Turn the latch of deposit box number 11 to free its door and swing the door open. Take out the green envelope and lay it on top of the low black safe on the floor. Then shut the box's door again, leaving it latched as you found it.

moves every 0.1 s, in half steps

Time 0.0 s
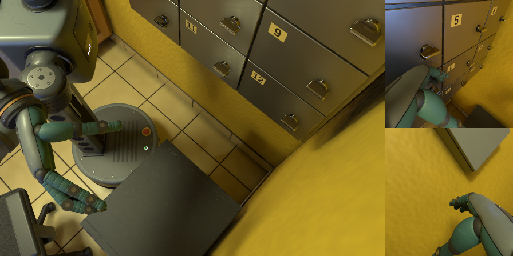C568 R470607281596528490488505401096t515488623i521606624m504606625r487607622l472604602e390634276 L471596374521577440406500467096t515512623i521394624m504393625r487393622l472396602e447590453

R499500503 L498500504
R514512501515502503500t500506501i500494501m500494500r500494500l500496502e493480508 L497498499
R540534498539506508500t500511501i500489501m500488500r500488500l500491504e504458507 L495494491
R556550498556510509500t500511501i500488501m500488500r500488500e527450498 L492488482500502500500
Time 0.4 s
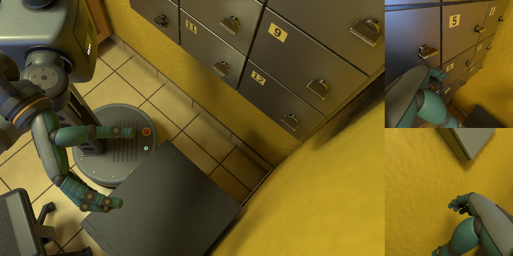C568 R476613281594533493485524404085t515497624i521596626m504597625r488597622l472598605e390630277 L470595372521577440405500467096t515512623i521394624m504393625r487393622l472396602e447589452

R565560501565514509500t500512500i500488500m500488500r500488500l500496502 L489480474500504500500
R567564508569516511500t500512500i500489500m500488500r500488500l501494503 L488472468
R565566516570516513500t500512500i500490500m500488500r500488500l501489503 L486464464499504498500
R561566525570516513500t500512500i500489500m500488500r500488500l500485502 L484456465499506498500
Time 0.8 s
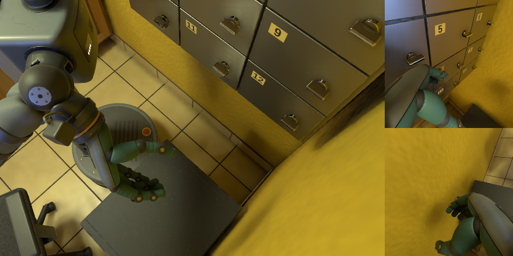C568 R491628283590543502470566431056t515511624i521582626m504582625r488582622l473587609e403621274 L468589364519577439405500470096t515512623i521394624m504393625r487393622l472396602e446586444

R558564533572518514500t500504500i500498500m500499500r500495500l500491500 L484448468
R553560541573518515500t501514498i500493499m500497499r500496500l500494500 L487448473498504501500
R549556545571516515500t500501500i500497500m500496500l500498500 L490454478
R543550551569516516500t500501500i500498500m500498500l500498500e553518488 L491464484500504500500
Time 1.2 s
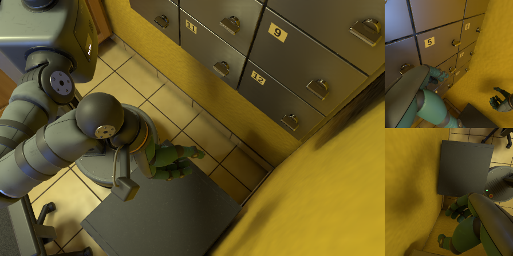C568 R503641292586548515455587480041t515520624i521576625m504577625r488576622l473579609e416620271 L466578358517577439404499473096t515512623i521394624m504393625r487393622l472396602e442582434

R538544554572516516500t500510498i500493499m500496499 L492472491
R530538556573514518500t500499500i500499500m500499500 L494482497
R523534556573512518500i500501500
R516528556571512519500t500494501
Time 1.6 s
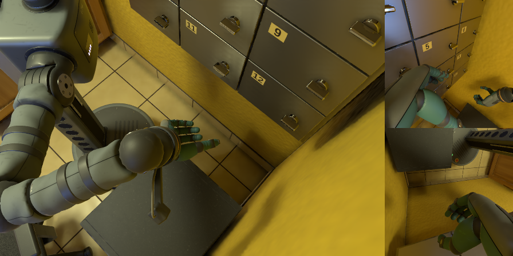C568 R510650305582547533443575533040t515519624i521574625m504576625r488576622l473578609e425626269 L465575357516578439403500474096t515512623i521394624m504393625r487393622l472396602e440581430

R510524554571510519500
R504518551572510521500
R499516551571508524500
R498512549568508526500
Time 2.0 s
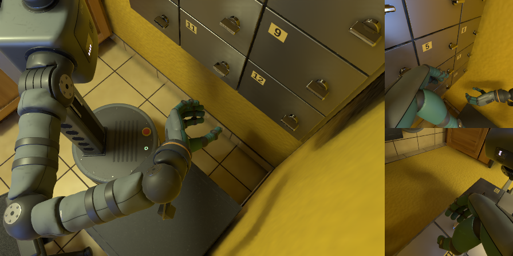C568 R511654317577539551437535569041t515519624i521575625m504576625r488576622l473578609e429640267 L465575357516577439403500474096t515512623i521394624m504393625r487393622l472396602e440581431

R496510546567508528500e518604503
R493506543567508533500e510598510
R492506542567508535500
R493502541563506537500
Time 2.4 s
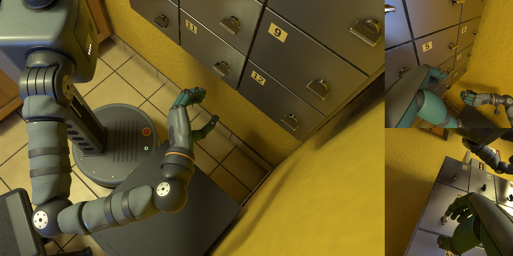C568 R510655326572528563440480577041t515519624i521575625m504576625r488576622l473578609e431661268 L465575357516577439403500474096t515512623i521394624m504393625r487393622l472396602e441581431

R494500538561506538500
R494500534562506540500
R493498532563504542500
R495498528562504543500
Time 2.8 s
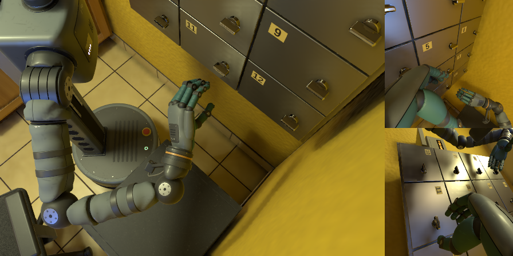C568 R509654334567518572458429557041t515519624i521575625m504576625r488576622l473578609e429675273 L465575357516577439403500474096t515512623i521394624m504393625r487393622l472396602e441581431

R496498525560504544500
R496496521559502542500
R494496517556500541500
R496498514553500541500
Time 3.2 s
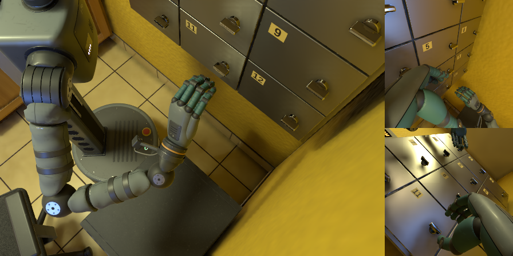C568 R509653338564507577487403519041t515519624i521575625m504576625r488576622l473578609e423687280 L465575357516577439403500474096t515512623i521394624m504393625r487393622l472396602e441581431

R498500513550500538500
R498500508536500526500
R498498504515500510500
hold
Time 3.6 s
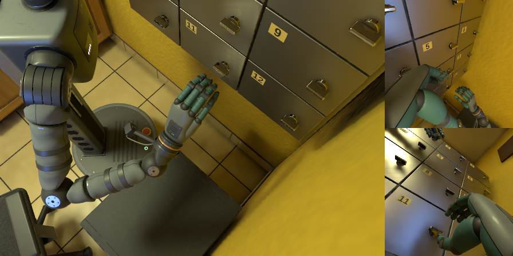C568 R509653339563500578503400497041t515519624i521575625m504576625r488576622l473578609e419693285 L465575357516577439403500474096t515512623i521394624m504393625r487393622l472396602e441581431

hold
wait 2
R496498505
R494498506 L494498506
hold
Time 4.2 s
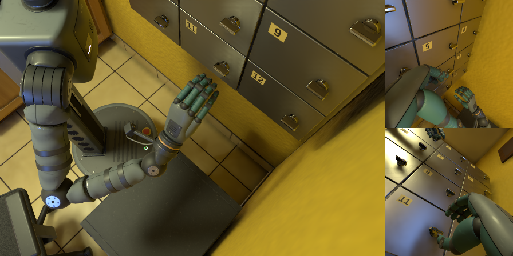C568 R508653339563500578503400498041t515519624i521575625m504576625r488576622l473578609e419693285 L465575357516577439403500474096t515512623i521394624m504393625r487393622l472396602e440581431

hold
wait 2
L497498502
L497494502
Re500496504 L497490502e497490502
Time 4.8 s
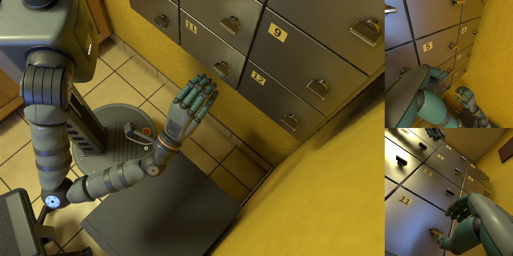C568 R508653339563500578503400498041t515519624i521575625m504576625r488576622l473578609e419693285 L465574357516577439403500474096t515512623i521394624m504393625r487393622l472396602e440581430

Re497490506 L498486504e498484504
Re497486506 L498480504e502480503
R499502503e495484507 L498476504e503476501
Re496480509 L497472502e502472499
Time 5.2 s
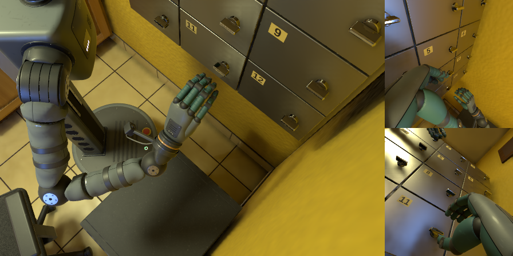C568 R508653339563500578503400498041t515519624i521575625m504576625r488576622l473578609e418690287 L465570357516577439403500474096t515512623i521394624m504393625r487393622l472396602e440576431

Re494476510 L497470502e502470499
Re494474510 L497466502e502466499
R497500502e495472512 L498462504e501462502
Re495470512 L498460504e501460502
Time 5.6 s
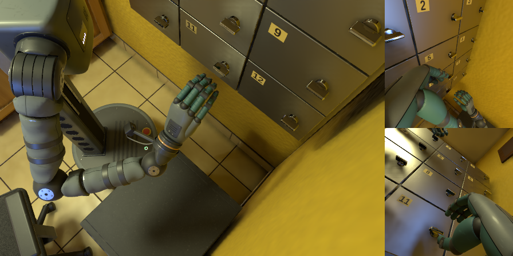C568 R508653339563500578503400498041t515519624i521575625m504576625r488576622l473578609e416684290 L465563357516577439403500474096t515512623i521394624m504393625r487393622l472396602e440569431

Re497468511 L497458502e502460499
Re499468510 L497458502e502460499
Re500468512 L497458502e502460499
Re502468511 L498456504e500458500
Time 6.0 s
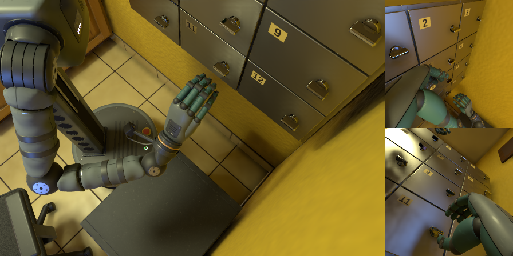C568 R508653339563500577503400498041t515519624i521575625m504576625r488576622l473578609e416677292 L465553357516577439403500474096t515512623i521394624m504393625r487393622l472396602e440560431

Re502468511 L498456504e500458500
Re503468512 L497458502e500460500
Re504468511 L497460502e503460501
Re506468510 L497462502e504460502
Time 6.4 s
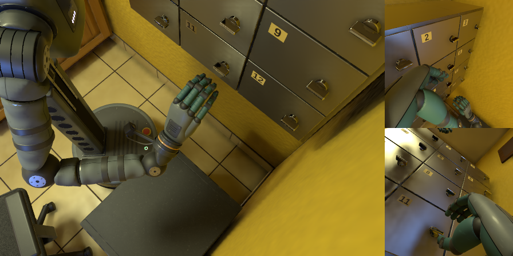C568 R508653339563500577503400498041t515519624i521575625m504576625r488576622l473578609e416670295 L465544357516577439403500474096t515512623i521394624m504393625r487393622l472396602e440550431

Re506470510 L498466504e504464502
Re505474509 L498470504e501470502
Re506478506 L498472504e500474500
Re506482506 L497476502e500478500
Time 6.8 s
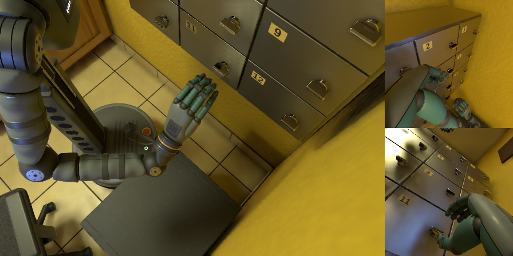C568 R508653339563500578503400498041t515519624i521575625m504576625r488576622l473578609e417664297 L465537357516577439403499474096t515512623i521394624m504393625r487393622l472396602e440543431

Re503486505 L497480502e502482499
R497496502 L495486503e502486499
L496490505e502492499
L498496504
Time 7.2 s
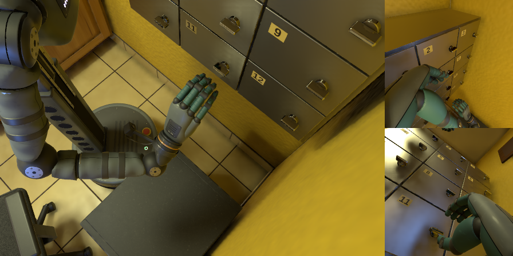C568 R508653339563500578503400498041t515519624i521575625m504576625r488576622l473578609e418662298 L465534357516577439403500474096t515512623i521394624m504393625r487393622l472396602e440540431

hold
hold
hold
R508498514t500502500i500498500m500498500r500497500l500497500
R520498527t500505500i500496500m500495500r500495500l500495500
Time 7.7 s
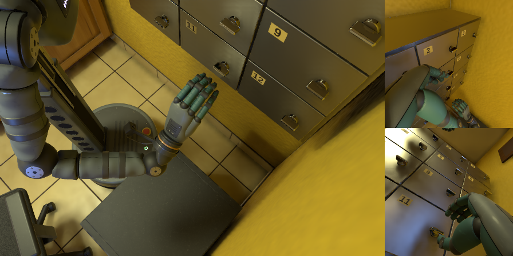C568 R509653340563500578503400498041t515519624i521575625m504575625r488575622l473577609e418662298 L465534357516577439403500474096t515512623i521394624m504393625r487393622l472396602e440540431

R528498537i500496500r500495500l500495500
R532498539t500504500i500496500m500495500r500495500l500495500 L498498504
R527498535t500503500i500496500m500495500r500495500l500495500
R519498526t500503500i500496500m500495500r500495500l500495500
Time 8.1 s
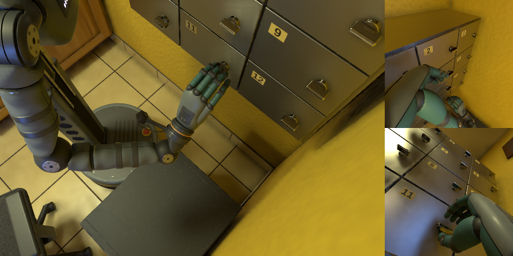C568 R516653348563500578503400498029t516524624i521569625m504568625r488569622l472570609e425665302 L465534357516577439403500474096t515512623i521394624m504393625r487393622l472396602e440540431

R509498516t499504500i500496500m500495500r500495500l500495500
R501498506i500496500m500495500r500495500l500495500
Rt500504500i500496500m500495500r500495500l500495500
Rt500504500i500496500m500495500r500494500l500495500
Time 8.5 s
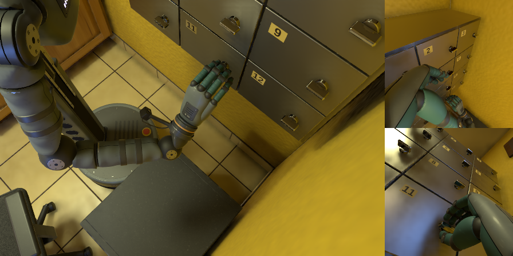C568 R517653350563500578503400498019t515528624i521564625m504562625r488562622l472564609e426665303 L465534357516577439403500474096t515512623i521394624m504393625r487393622l472396602e440540431

Rt500504500i500495500m500495500r500494500l500495500
Rt500504500i500495500m500495500r500494500l500495500
Rt500504500i500495500m500495500r500494500l500495500
R498498501501500502500t500504500i500495500m500497500r500494500l500495500
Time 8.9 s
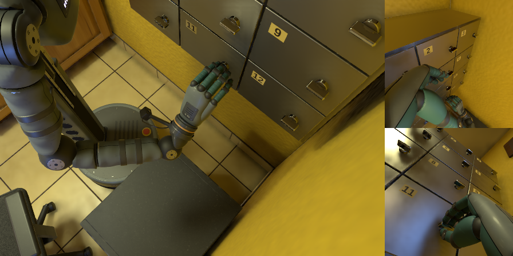C568 R517653350563500578503400498009t515533624i521558625m504557626r487555622l472557609e426665303 L465534357516577439403500474096t515512623i521394624m504393625r487393622l472396602e440540431

R498500501512500514500t500504500i500495500m500500499r500499499l500496500
R497500502525500532500t499500500i500495500
R498496504541500550500t500505499i500497499m500497499r500498499l501497500
R499496503554500566500t502517494i499492496m500492497r501497499
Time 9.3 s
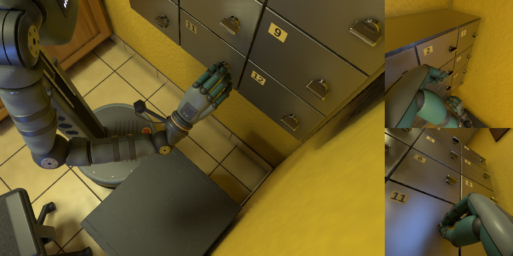C568 R517652349563500578525405480006t514534625i521553626m504558626r487554622l472553609e421666305 L465534357516577439403500474096t515512623i521394624m504393625r487393622l472396602e440540431

R500496500562500575500t505529487i499488494m501488495r501496498
R500496500564502579500t508534484m501486494r501495498
R502496499565502580500m500485494
R502496499566500582500m500485493
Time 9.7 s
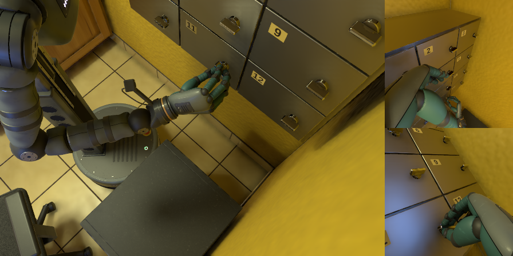C568 R518652349564500577568454444004t512535624i521550624m504558626r487554622l473551609e408666309 L465534357516577439403500474096t515512623i521394624m504393625r487393622l472396602e440540431

R502498499566500582500
R502498499565500580500t509532485r501495498e503514545
R500498500561500573500e526512524
R500498500554500566500
